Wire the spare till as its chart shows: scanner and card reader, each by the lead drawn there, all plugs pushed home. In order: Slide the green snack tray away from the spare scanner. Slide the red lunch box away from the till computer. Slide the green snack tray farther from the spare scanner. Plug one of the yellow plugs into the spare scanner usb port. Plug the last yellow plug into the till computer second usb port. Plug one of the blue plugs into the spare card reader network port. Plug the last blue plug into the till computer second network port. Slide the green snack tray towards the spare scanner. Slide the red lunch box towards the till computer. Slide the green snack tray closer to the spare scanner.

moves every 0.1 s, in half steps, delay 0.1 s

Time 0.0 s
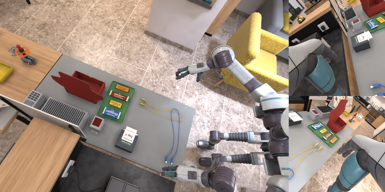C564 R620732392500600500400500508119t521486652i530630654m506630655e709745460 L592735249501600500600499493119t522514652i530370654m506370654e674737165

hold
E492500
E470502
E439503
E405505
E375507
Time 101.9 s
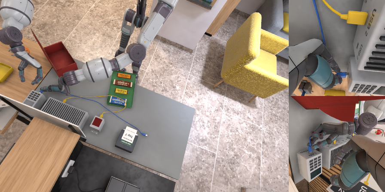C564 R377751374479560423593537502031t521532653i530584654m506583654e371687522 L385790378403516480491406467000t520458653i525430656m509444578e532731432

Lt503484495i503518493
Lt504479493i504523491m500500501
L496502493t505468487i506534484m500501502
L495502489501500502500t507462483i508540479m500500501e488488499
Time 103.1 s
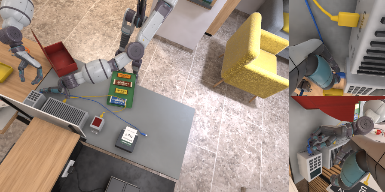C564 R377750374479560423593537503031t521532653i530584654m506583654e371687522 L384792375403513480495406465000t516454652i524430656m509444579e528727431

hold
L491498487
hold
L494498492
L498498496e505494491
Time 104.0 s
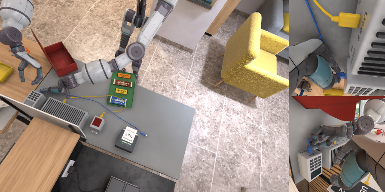C564 R376751373479560423593537503031t521532653i530584654m506583654e371687522 L384792375403513480495406465000t517455652i526430656m509444579e530725429

Li499499500
Lt500500499i500499500
Lt500499499
Lt500501499i500497499
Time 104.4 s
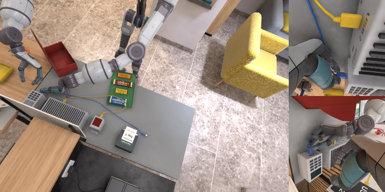C564 R377751373479560423593537503031t521532653i530584654m506583654e371687522 L385792375403513480495406465001t516458652i524428656m509444579e530725429

Lt502506500i499492499m500501504
Lt504510500i498489498
Lt504507501i498490498m500501509
Lt503502501m500500506
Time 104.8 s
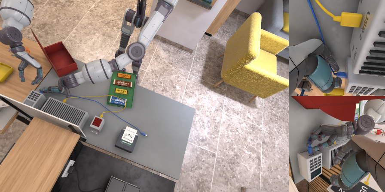C564 R376751373479560423593537503031t521532653i530584654m506583654e371687522 L384791375403513480495406465011t519465652i523422654m509445582e530725429

L503506501t502498501i499493500
Li499494502m499500503
Li499493502
Lm500500503
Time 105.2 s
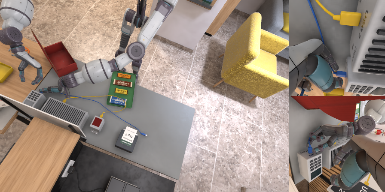C564 R377751374479560423593537503031t521532653i530584654m506583654e371687522 L384791375403513481494406465011t521464653i523420654m509446589e530725429

L503506501500500500500m500500503
L503504501501500493500i499495501e496484488
L505502502504500485500m500500502e492464479
L517496503505500482500
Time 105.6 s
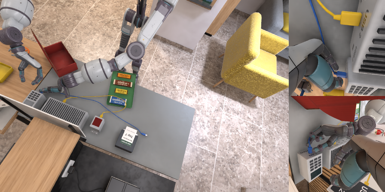C564 R377751374479560423593537503031t521532653i530584654m506583654e371687522 L384791375403517481491407465011t521464653i523419655m509446592e529724428

L530492503503500483500i499496501
L540488500501500488500i499498501
L538480504502502495500i500501500e545528496
L532476506i500505499e542576531
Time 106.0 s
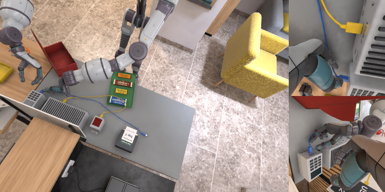C564 R376751373479560423593537503031t521532653i530584654m506583654e371687522 L391790376406527480482409463013t521464653i522414656m509446593e533718422

L529474505i501505499e531600554
L527466500498500501500e524580548
L526462498493502499500e521548530
L521462498486504498500e522522509
